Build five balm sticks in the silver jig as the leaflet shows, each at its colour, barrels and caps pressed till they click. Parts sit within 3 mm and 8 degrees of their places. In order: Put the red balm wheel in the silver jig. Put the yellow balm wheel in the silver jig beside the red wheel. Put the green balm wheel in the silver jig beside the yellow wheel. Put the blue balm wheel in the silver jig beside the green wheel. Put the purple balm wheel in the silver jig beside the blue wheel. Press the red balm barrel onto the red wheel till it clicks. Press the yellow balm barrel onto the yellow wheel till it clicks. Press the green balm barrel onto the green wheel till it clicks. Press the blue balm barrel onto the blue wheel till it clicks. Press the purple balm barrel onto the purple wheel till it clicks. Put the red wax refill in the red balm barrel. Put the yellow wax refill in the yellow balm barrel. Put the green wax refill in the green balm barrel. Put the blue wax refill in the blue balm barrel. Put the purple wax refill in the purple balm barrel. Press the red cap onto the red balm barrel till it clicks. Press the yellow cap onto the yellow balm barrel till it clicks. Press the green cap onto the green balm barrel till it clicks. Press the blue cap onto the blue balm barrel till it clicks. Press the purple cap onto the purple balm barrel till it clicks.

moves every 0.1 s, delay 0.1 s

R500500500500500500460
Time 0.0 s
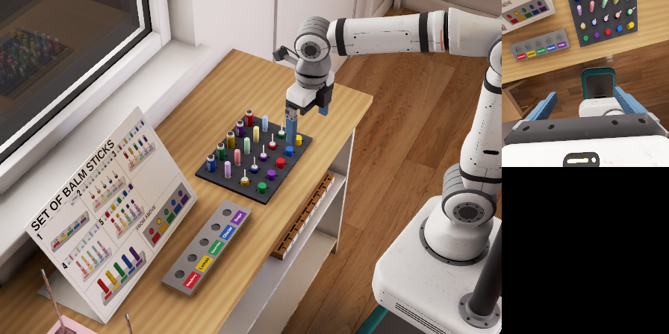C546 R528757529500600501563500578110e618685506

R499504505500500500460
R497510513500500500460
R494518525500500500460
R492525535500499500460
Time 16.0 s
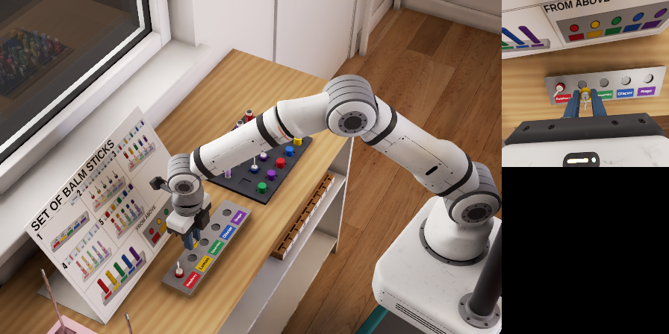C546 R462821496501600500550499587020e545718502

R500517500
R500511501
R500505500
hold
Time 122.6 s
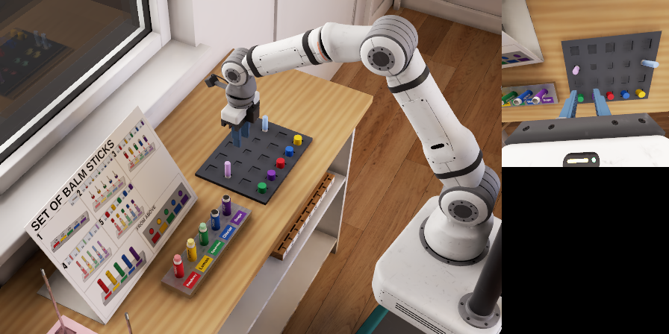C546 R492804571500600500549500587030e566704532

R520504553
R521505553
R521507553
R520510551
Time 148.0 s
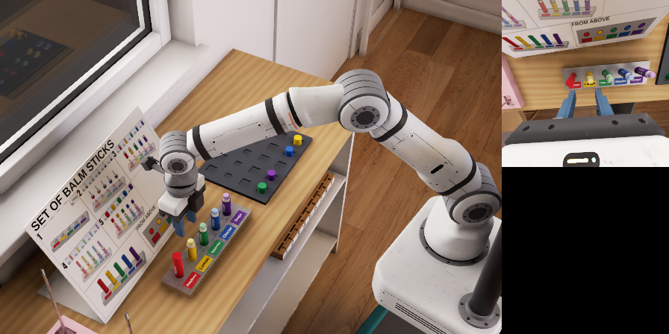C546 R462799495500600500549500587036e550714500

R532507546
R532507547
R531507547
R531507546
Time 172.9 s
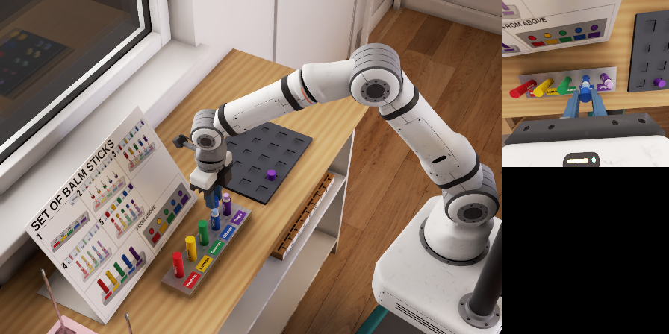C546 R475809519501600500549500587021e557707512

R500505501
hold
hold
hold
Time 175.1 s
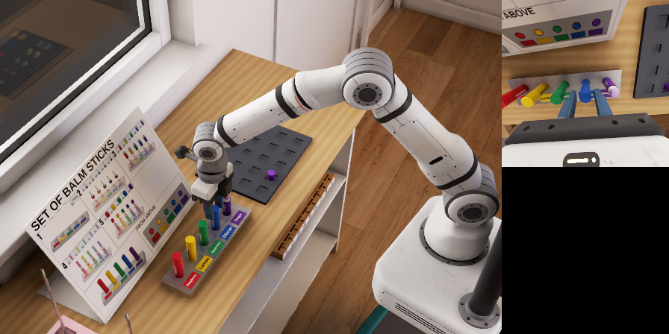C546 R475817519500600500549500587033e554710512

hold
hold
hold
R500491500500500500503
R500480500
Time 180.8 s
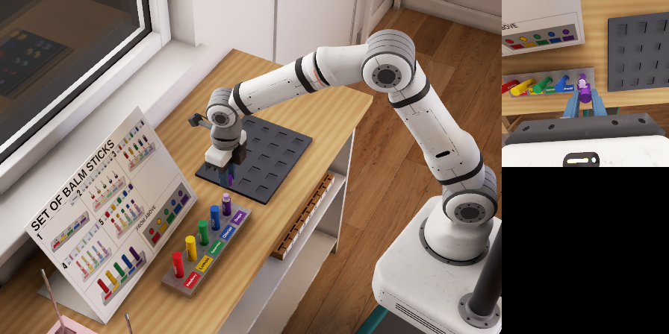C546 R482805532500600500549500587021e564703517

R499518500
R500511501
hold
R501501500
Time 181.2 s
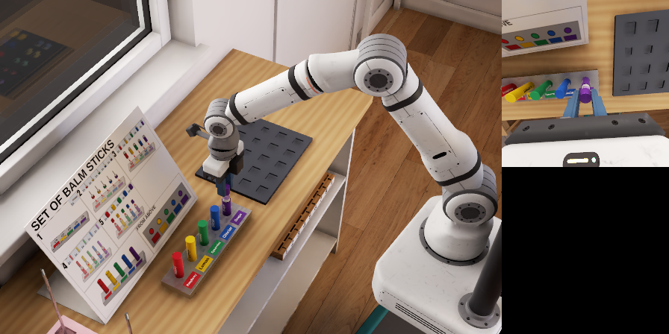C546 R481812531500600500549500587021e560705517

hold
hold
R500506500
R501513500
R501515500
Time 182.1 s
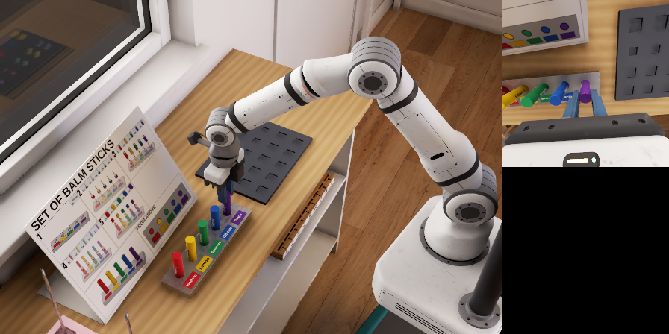C546 R481818531500600500549500587021e557707518

R500508500
R500504500
R500501500
R500500500
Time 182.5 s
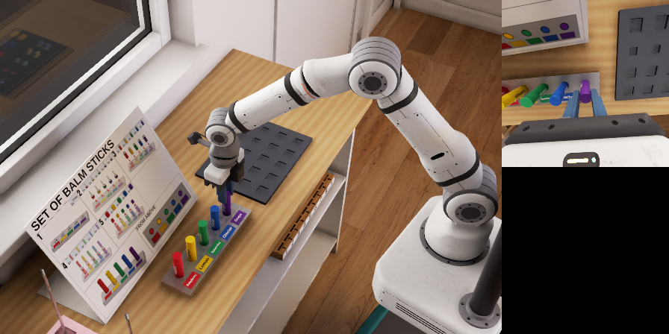C546 R481818531500600500549500587021e557707518

hold
hold
R500500500500500500512
hold
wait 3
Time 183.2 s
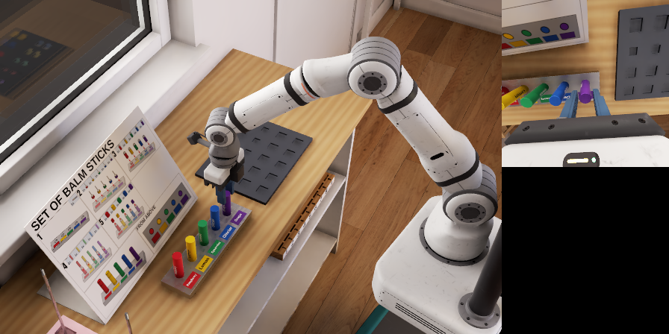C546 R481818531500600500549500587032e557707518

hold
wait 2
R501492499500500500511
R500482499
R500469500
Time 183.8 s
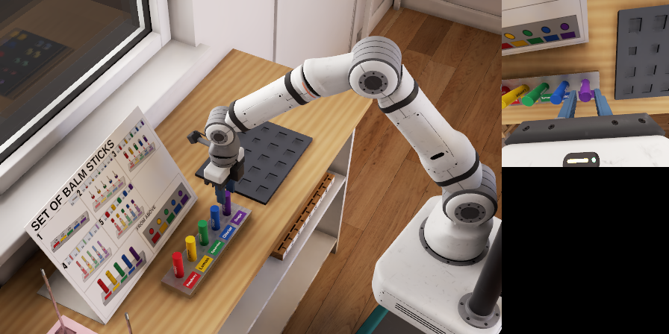C546 R481816531500600500549500587036e558707517

R501461500
R506456497
R512457493
R520466488
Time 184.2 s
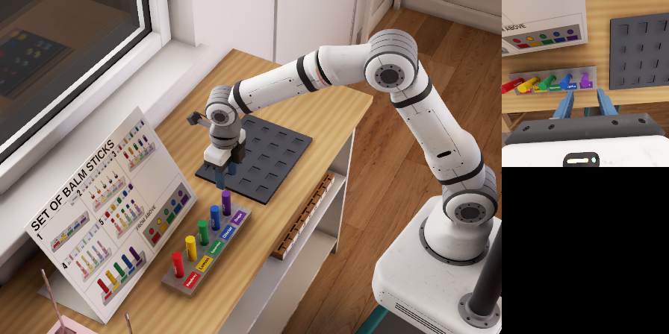C546 R483799531500600500549500587044e565702516

R526478484
R526488484
R522494487
R515498492
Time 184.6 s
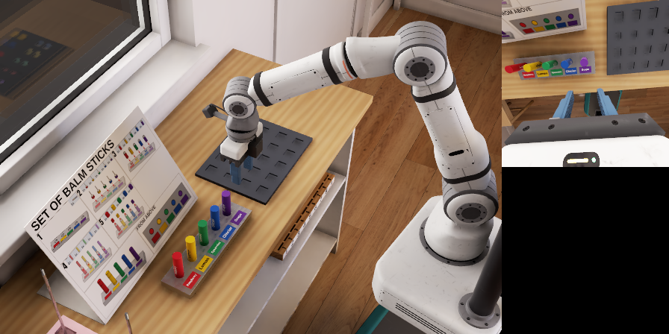C546 R493791525500600500549500587044e576695513

R510499495
R505499497
hold
hold
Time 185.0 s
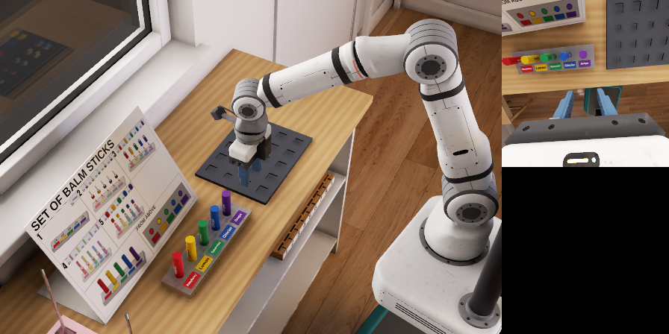C546 R497790523500600500549500587044e581693511

hold
hold
hold
hold
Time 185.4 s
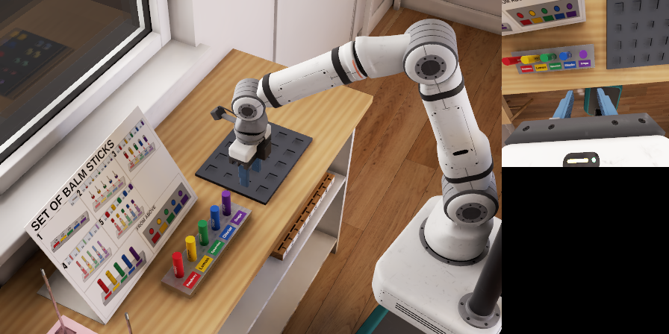C546 R497790523500600500549500587044e581693511

hold
hold
hold
hold
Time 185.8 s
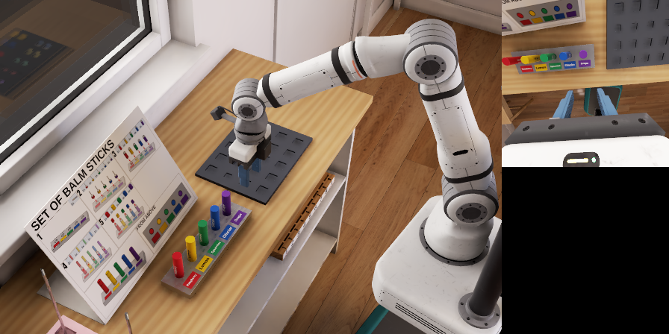C546 R497790523500600500549500587044e581693511

done
